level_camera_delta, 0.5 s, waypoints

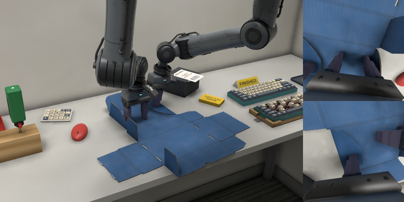R 26 698 1299, -17 98 -12, -81 -20 -55, 0. L -47 704 1192, 0 100 0, -82 0 -57, 60. Base. Camera 1518, 1 47 88, 100 -1 0

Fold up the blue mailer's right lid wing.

R515478510501500499500 L499508500500500500501 B500500500
